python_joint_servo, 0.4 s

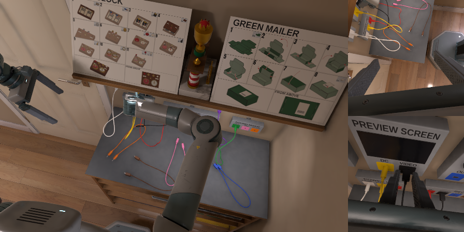R joints 96 14 -106 94 45 -72 94, 788 -1 274, 74 -1 -67, -1 -100 0, 28. L joints 119 65 -89 115 121 -85 -19, 504 272 489, 13 -41 -90, -96 -29 0, 128. Torso joints 765. Base. Camera 81 -250 1285, 52 8 -85, 21 -98 4
right.servo_j([1.677, 0.244, -1.857, 1.633, 0.779, -1.249, 1.646])
right.gripper.move(0.028)
left.servo_j([2.080, 1.128, -1.559, 1.999, 2.120, -1.476, -0.324])
left.gripper.move(0.128)
torso.move(0.765)
base.move(0.000, 0.000, 0.000)

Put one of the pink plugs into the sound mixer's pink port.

right.servo_j([1.696, 0.256, -1.845, 1.692, 0.790, -1.290, 1.666])
